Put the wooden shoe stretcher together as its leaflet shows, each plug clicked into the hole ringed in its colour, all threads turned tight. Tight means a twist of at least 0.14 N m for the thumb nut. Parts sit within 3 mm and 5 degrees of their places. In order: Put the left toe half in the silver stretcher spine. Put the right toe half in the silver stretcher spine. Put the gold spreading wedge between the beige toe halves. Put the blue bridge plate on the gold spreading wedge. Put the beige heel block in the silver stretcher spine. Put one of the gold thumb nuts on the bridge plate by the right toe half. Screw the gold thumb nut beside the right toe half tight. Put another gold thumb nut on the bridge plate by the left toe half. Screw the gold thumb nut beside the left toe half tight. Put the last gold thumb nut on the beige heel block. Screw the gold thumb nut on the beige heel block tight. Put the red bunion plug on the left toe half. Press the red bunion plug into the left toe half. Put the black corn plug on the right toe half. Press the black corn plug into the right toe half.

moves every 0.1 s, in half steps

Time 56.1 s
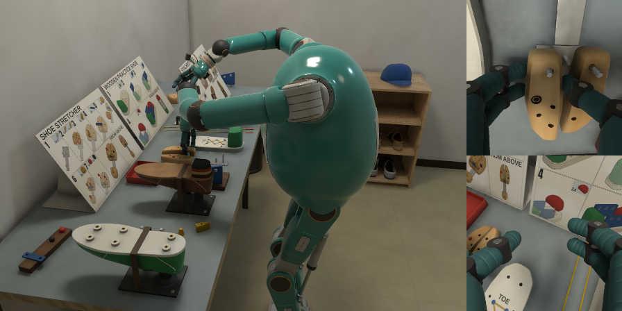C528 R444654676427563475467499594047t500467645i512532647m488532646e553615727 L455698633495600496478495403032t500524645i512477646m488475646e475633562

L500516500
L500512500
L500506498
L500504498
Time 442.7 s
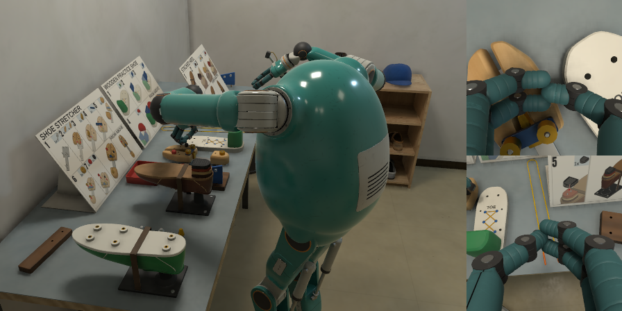C528 R524654688425564517522500597000t500495645i512504646m488504646e636640663 L451696645477594526574500567000t500506627i512497630m488499626e448625558

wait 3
L502518496
L500518498
L500518498t500501502
hold
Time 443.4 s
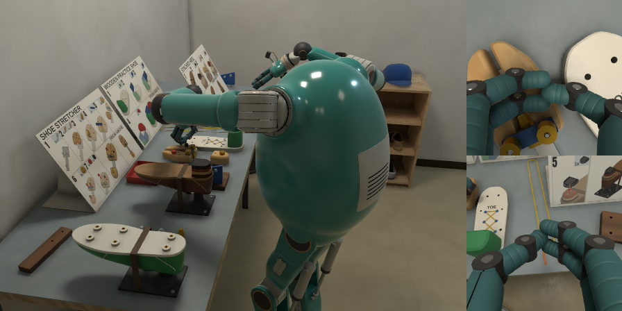C528 R524653687425564517522500597000t500495645i512503646m488504646e637640663 L451696645477594525574500567000t500506627i512497630m488498626e448625558

L500516498
hold
L502516500t500501501
hold
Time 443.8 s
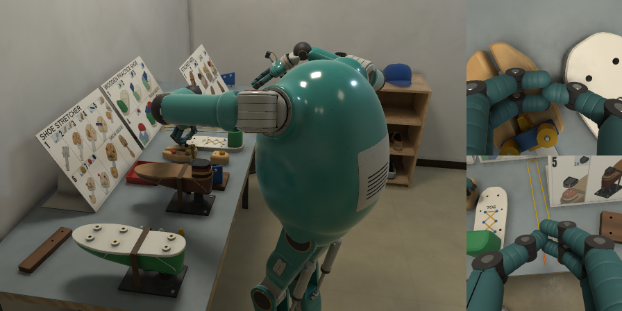C528 R523654688425564517522500597000t500495645i512504646m488504646e636640663 L450697645477594525574500567000t500507628i512497630m488498627e449626559

hold
hold
Lm500498503
L504508496m500497503
L504496496t500504501i500495500m500493504
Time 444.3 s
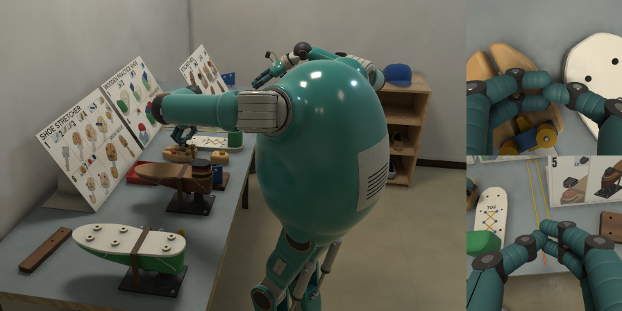C528 R523653688425564517522500597000t500495645i512504646m488504646e637640663 L450696645477594525574500567000t500507628i512497630m488497627e449626559

L504484498t500510502i500489501m500487504
L502476498t500513503i500486501m500485503
L500470500t500509501m500489501
L500474500
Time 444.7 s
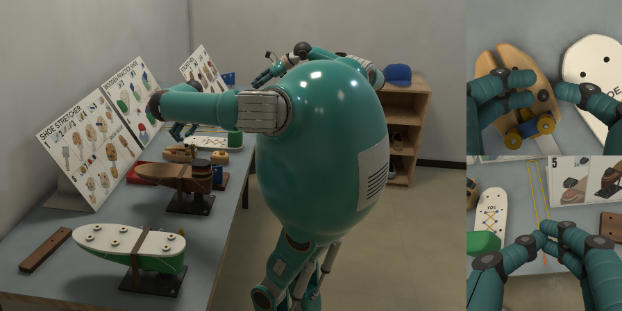C528 R523653688425564517522500597000t500495645i512504646m488504646e637640663 L451692645477594525574500567017t500519631i512485631m488483631e448623558

L500480500t500501499i500497500
L500490500
Lm500501500
hold
hold
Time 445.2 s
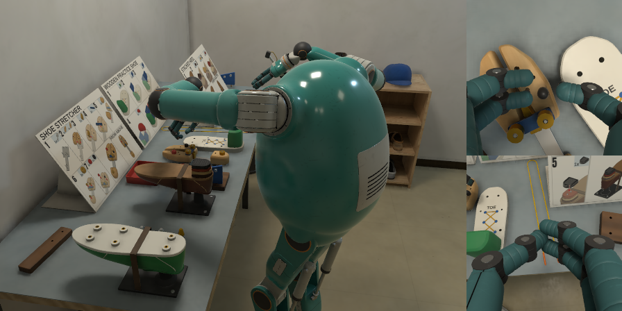C528 R523653688425564517522500597000t500495645i512503646m488504646e637640663 L451689645477594525574500567020t500520629i512482631m488482631e447621558

hold
hold
hold
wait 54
Rt500500499i500499500m500499500 L500474496504504504500t500504500i500495500m500495500
